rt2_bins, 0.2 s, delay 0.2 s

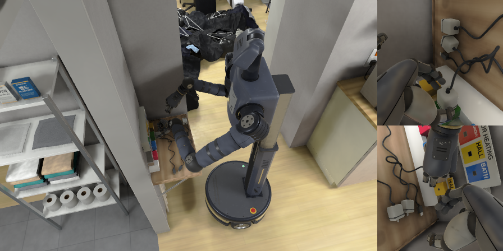R 450 -247 176, 26 -27 -93, 72 69 0, 42, tips 15 19 125, 23 76 125, 6 76 125, -10 40 66, -21 39 60. L 542 -111 104, 72 11 -69, 9 97 24, 43, tips 17 -18 124, 23 -76 126, 6 -75 126, -10 -41 60, -22 -40 54. Base. Camera 331 887 1385, 1 -63 -78, -100 5 -6

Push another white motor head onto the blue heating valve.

0 128 128 128 128 128 128 142 128 128 128 128 128 128 128 128 128 128 128 128 128 128 128 126 128 130 128 128 128 143 128 128 128 128 128 128 128 128 128 128 128 128 128 128 128 128 128 128
